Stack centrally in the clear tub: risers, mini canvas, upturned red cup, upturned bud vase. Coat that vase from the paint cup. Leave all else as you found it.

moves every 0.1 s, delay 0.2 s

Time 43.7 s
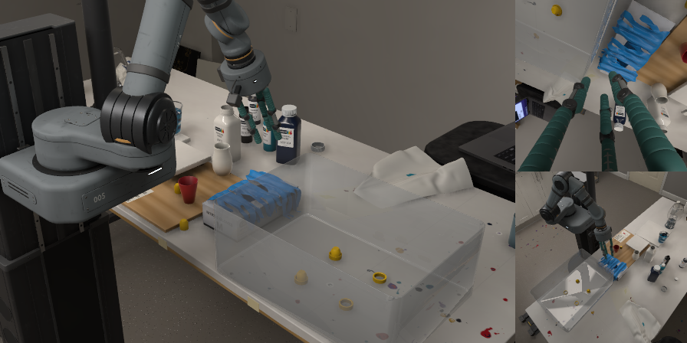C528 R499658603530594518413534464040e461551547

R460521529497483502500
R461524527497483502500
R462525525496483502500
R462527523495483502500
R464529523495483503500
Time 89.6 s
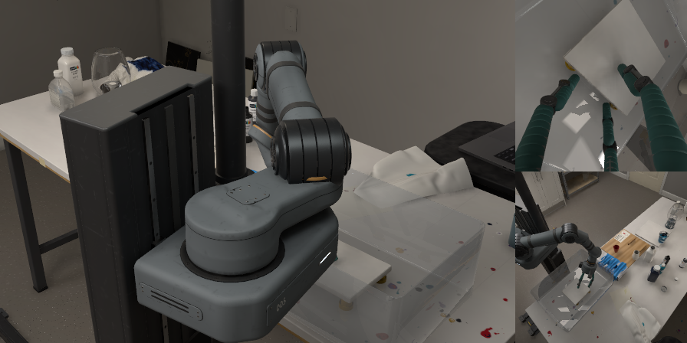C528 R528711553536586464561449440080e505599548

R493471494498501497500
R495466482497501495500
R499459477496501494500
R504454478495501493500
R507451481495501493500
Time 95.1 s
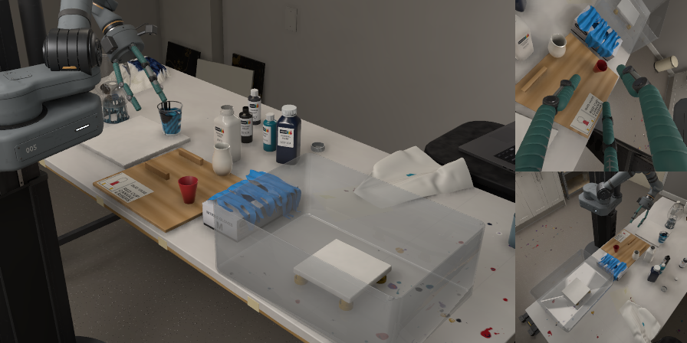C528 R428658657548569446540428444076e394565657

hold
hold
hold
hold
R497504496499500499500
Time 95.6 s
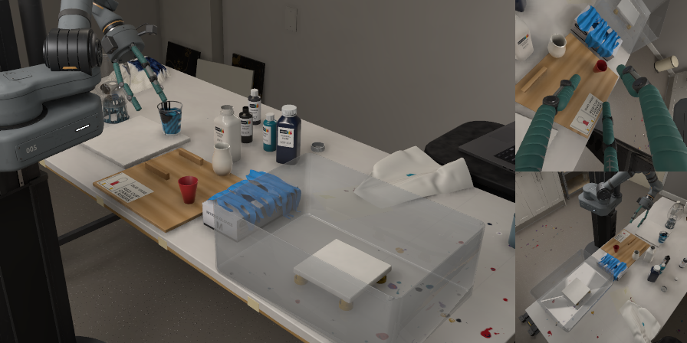C528 R428658656548569446540428444076e394565657

R494510491497501497500
R491519486495501496500
R491528484494501495500
R493537483493502495500
R497544484493502495500
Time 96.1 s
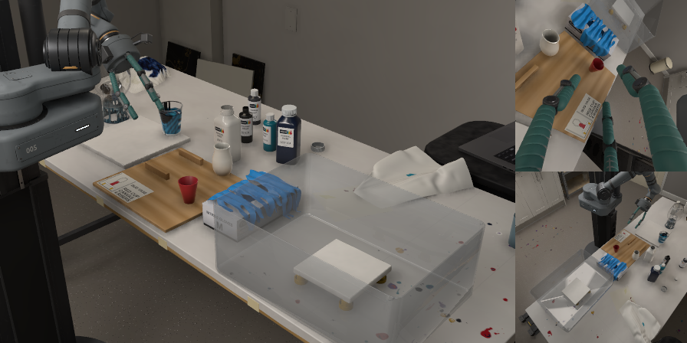C528 R425664652551564442536423447076e391569660

R505546485493501496500
R512545485493501497500
R521540482494501498500
R528534480494500498500
R531524480495500499500
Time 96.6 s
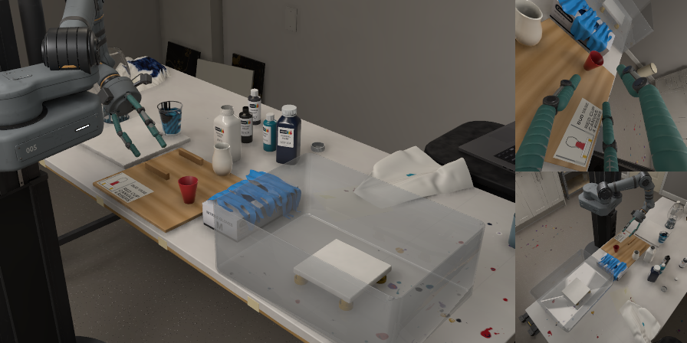C528 R427687644554549432527413459076e388594672

R530515483496500500500
R524507487498500500500
R516503491499499500500
R508501496
hold
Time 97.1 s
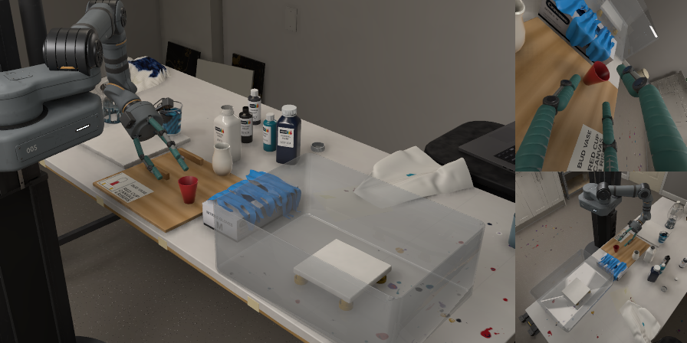C528 R442697635554542428525409466076e400610672

hold
R503502496
R506505491
R511508486
R514510484
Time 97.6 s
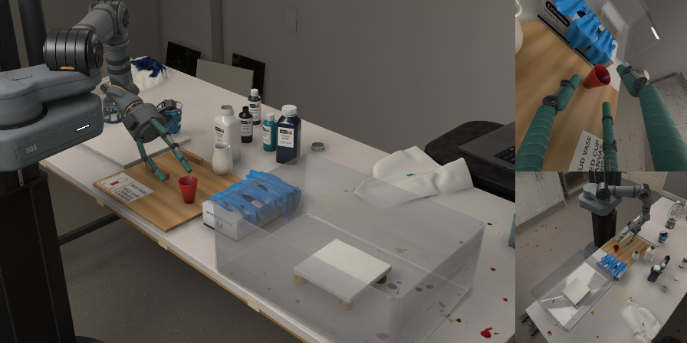C528 R444698633555542428526409466076e402610671

R514510483
R512510483
R510508486
R508506490
R504503495
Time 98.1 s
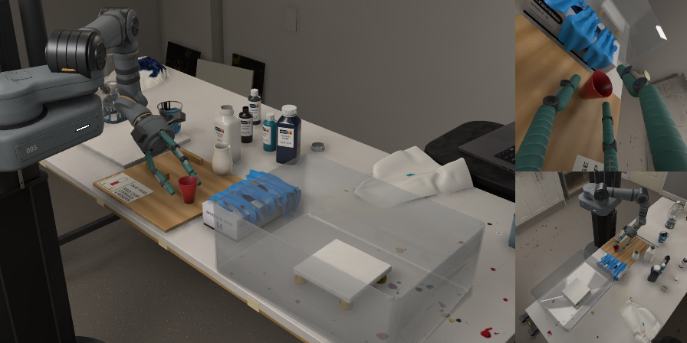C528 R450703624555542428526409466076e408614668

hold
R500500501
R500500500500500500473
hold
hold
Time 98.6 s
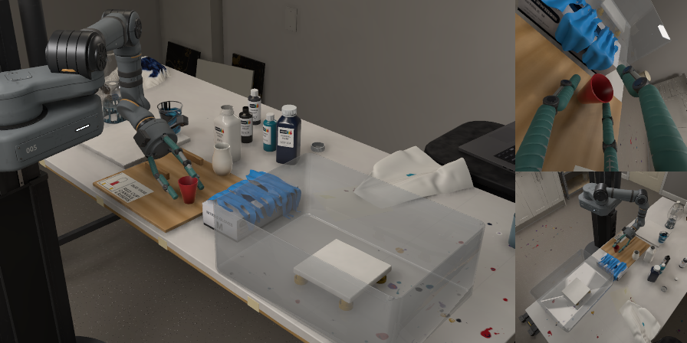C528 R452704622555542428526409466076e410615667

hold
hold
hold
hold
hold
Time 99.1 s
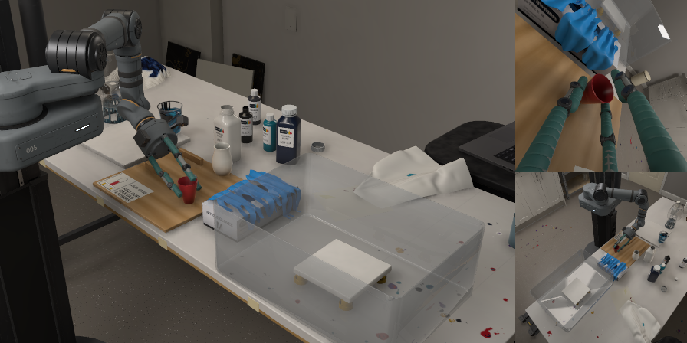C528 R452704622555542428526409466051e410615667

R500496500501501501500
R500493500503502502500
R501494499507503505500
R501498498511504508500
R501499498513505509500
R501499498514505510500
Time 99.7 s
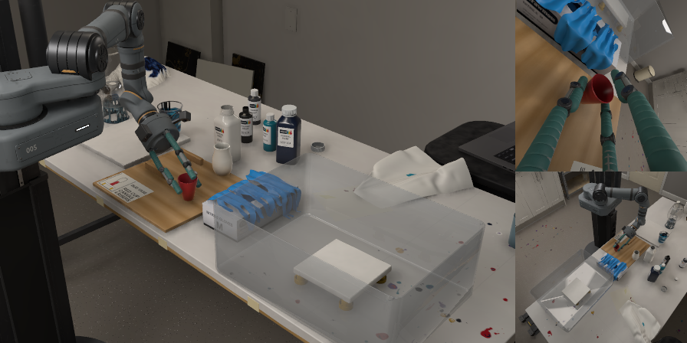C528 R452702622550551430529414459050e412609665

R501500498514505510500
R501501498514506509500
R501502498515506509500
R501503498515505509500
R501503497515505509500
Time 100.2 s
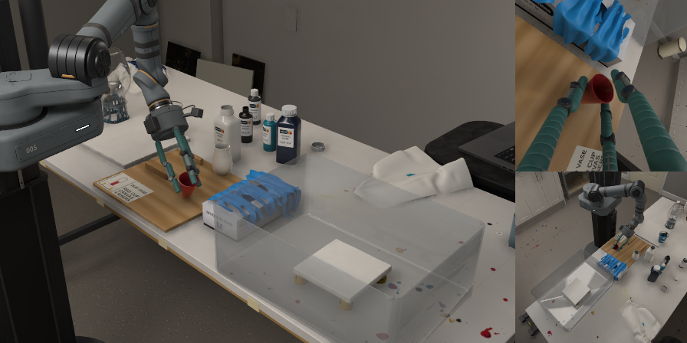C528 R453702621534575443537434435050e423592653

R501502498515506509500
R500503498516506509500
R500505499516505508500
R500506498516505508500
R500506498516506508500
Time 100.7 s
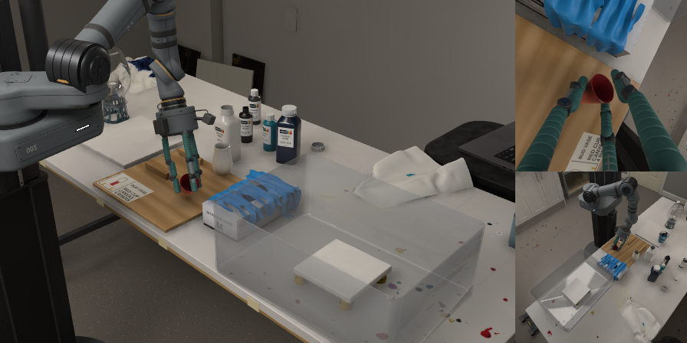C528 R453704619517592465538462416050e434580636

R500506498516506507500
R500506499517505507500
R499507499517504507500
R500507499517503506500
R500507499515503505500
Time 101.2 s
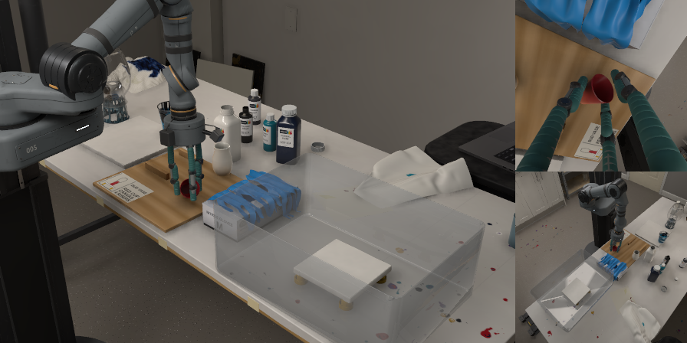C528 R453707619502600494533493406050e444576618

R499505499512503505500
R499506500509502504500
R500506501506500502519
R500504500503500501500
hold
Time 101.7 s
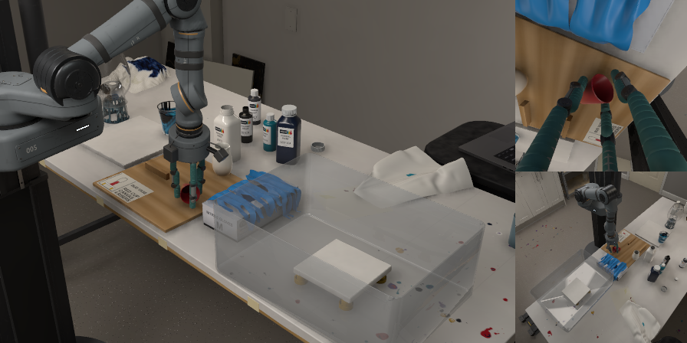C528 R453711618495599516529517406050e452579604

hold
hold
hold
hold
hold
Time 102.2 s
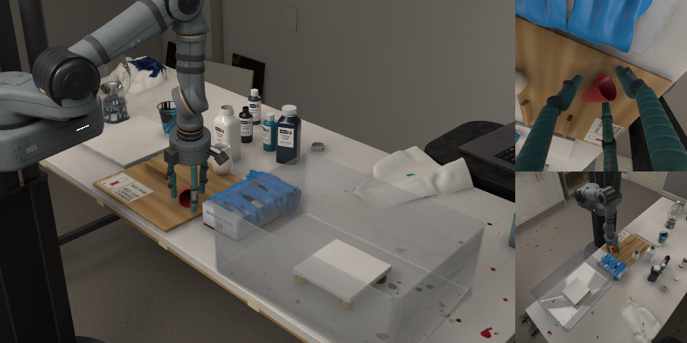C528 R453711618494598518529519406070e453581602

hold
hold
R500500498498501499500
R499500497495502498500
R498500496490503497500
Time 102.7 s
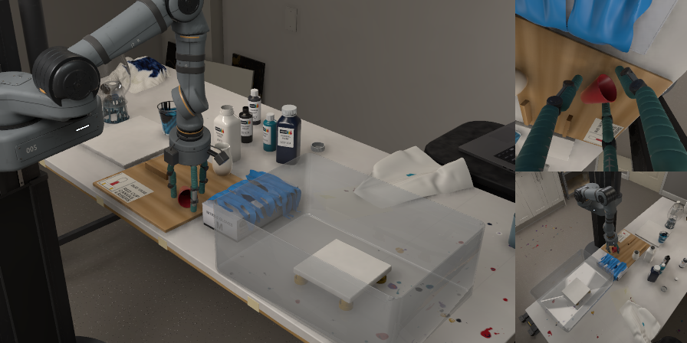C528 R453711618495598518528518406070e453581602

R497500495487504496500
R497499496484503496500
R497498497483502496500
R499497500482501495500e482503534
R500497501481501495500
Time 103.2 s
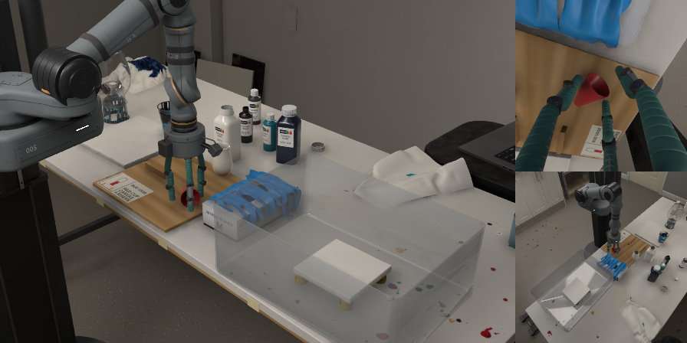C528 R451711616500600496524496403070e446580611

R499497501481500495500
R500497502481499495500
R500497503482499495500
R500497502482500495500
R500498503482500495500
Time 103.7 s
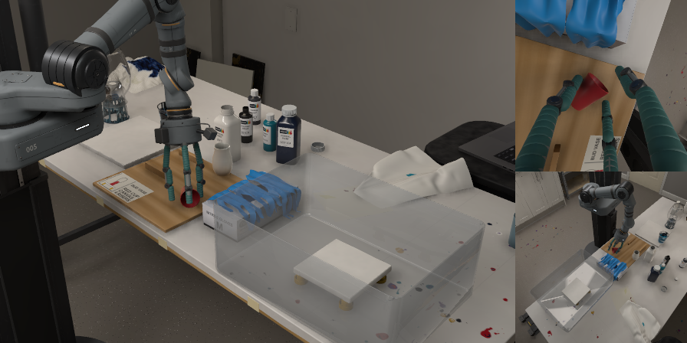C528 R451709617508593463521462410070e439583630

R499499505482499495500
R498501508481499495500
R497502510481499495500
R497502511482499495500
R498502511482499495500
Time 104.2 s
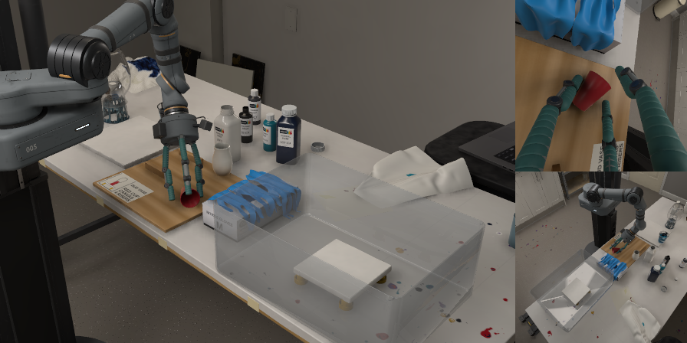C528 R451709620514574435517433428070e433597649

R498502510483500495500
R497502509485500495500
R498501507489499496500
R498501505493499498500
hold
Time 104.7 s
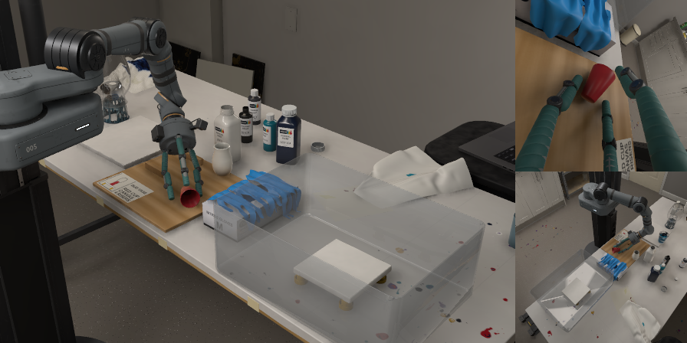C528 R449710625519549415511413452069e426620663

hold
hold
R500501500500500501470
hold
hold
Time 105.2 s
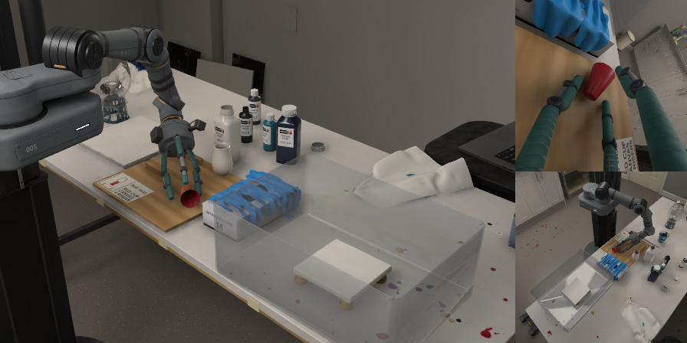C528 R449710626520545413510411456069e423625665

hold
R500500500501500500500
hold
hold
hold
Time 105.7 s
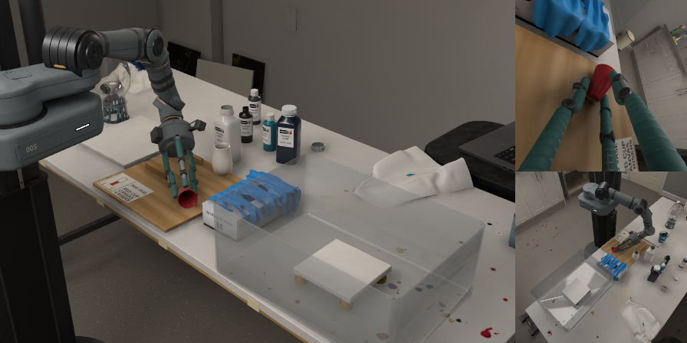C528 R449710626520545413510411456042e423626665

R500493500
R501484500
R506475498502500498500
R511470495503501494500
R519465491505503490500
R525461488507504487500
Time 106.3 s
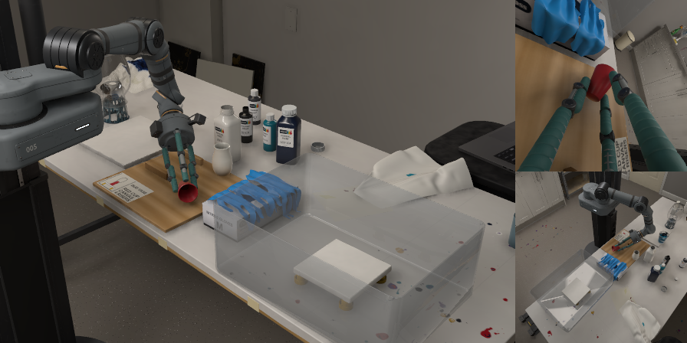C528 R450704626521546414509411455042e424618665

R529460485509505485500
R530461485509505485500
R530464485509505485500
R529467485509505485500
R529469485509505485500
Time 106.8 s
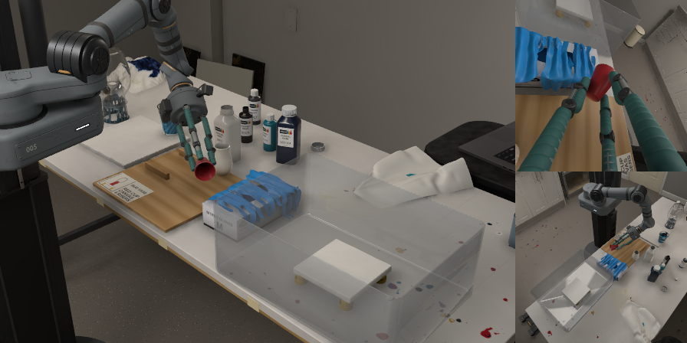C528 R463683619527553419485420442042e431593654

R529471485509505485500e507473467
R529474484509505485500
R529476484510506485500
R528478484510506486500
R528481484510506486500
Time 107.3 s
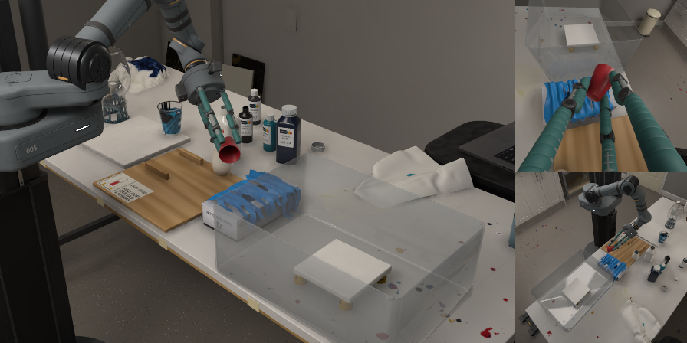C528 R478667610535558427459439432042e436576636

R527484483511506486500
R527486484511507486500
R527488483511507487500
R526490483512507487500
R525492482512507487500
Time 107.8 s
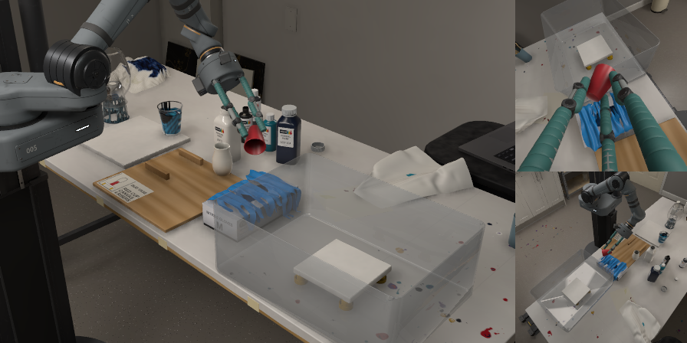C528 R493657601543562434438468429042e439567620

R525494482512507488500
R525497482512507488500
R524500481513507488500
R523502481513507489500
R521504480513508489500
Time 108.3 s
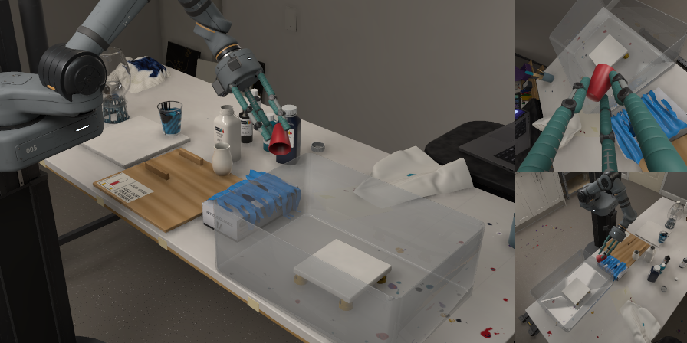C528 R507653591549565442424499435042e442563606

R521506480513508489500
R521508479514508490500
R520511479514508491500
R519513478514509491500
R518515478514509491500
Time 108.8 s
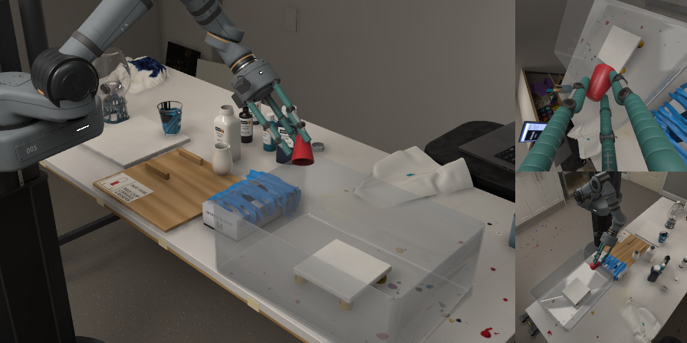C528 R519656580555567450419530450042e445564593

R517517478514509492500
R515519477514510493500
R514521476515510493500
R513523477515511493500
R512524476514511494500
